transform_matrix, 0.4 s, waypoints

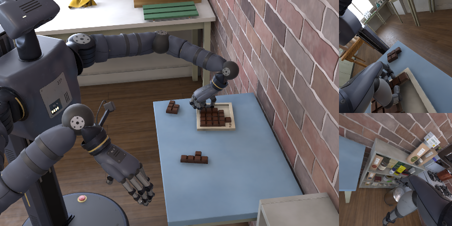R 555 -266 270, 0 0 -100, 100 0 0, 96, tips 15 -12 123, 21 106 124, 4 106 125, -13 107 122, -28 104 102. L 478 431 17, 2 0 -100, 92 39 2, 10, tips 18 -29 106, 18 -64 108, 6 -45 63, -10 -43 56, -22 -42 51. Camera 975 -846 1022, -37 71 -60, 90 43 -4
right matrix: -0.001 1.000 -0.001 0.555 1.000 0.001 0.000 -0.266 0.000 -0.001 -1.000 0.270; gripper: 0.096; thumb: 0.015 -0.012 0.123; index: 0.021 0.106 0.124; middle: 0.004 0.106 0.125; ring: -0.013 0.107 0.122; little: -0.028 0.104 0.102
left matrix: -0.392 0.920 0.019 0.478 0.920 0.392 0.004 0.431 -0.003 0.019 -1.000 0.017; gripper: 0.010; thumb: 0.018 -0.029 0.106; index: 0.018 -0.064 0.108; middle: 0.006 -0.045 0.063; ring: -0.010 -0.043 0.056; little: -0.022 -0.042 0.051

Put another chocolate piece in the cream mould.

left matrix: -0.392 0.920 0.019 0.478 0.920 0.392 0.004 0.429 -0.003 0.019 -1.000 0.010; gripper: 0.000; thumb: 0.018 -0.035 0.103; index: 0.019 -0.056 0.104; middle: 0.006 -0.044 0.063; little: -0.021 -0.042 0.051
